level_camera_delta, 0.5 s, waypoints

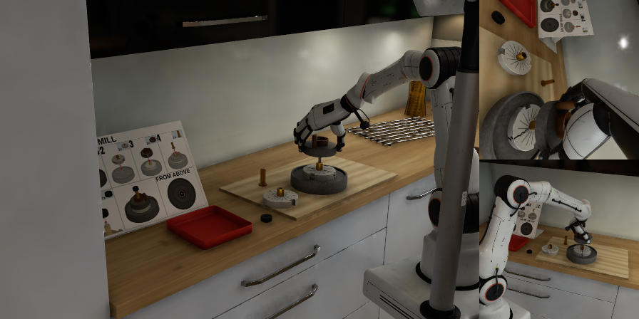R 284 625 1995, 4 86 51, -100 0 7, 107, tips 23 5 177, 30 134 178, 5 134 178, -18 128 173, -39 130 154. Base. Camera 783, 0 32 95, 100 0 0

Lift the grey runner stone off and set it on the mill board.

R555442546500500500486t498535498i499478501m500487499r500501500l500501500 B500500500
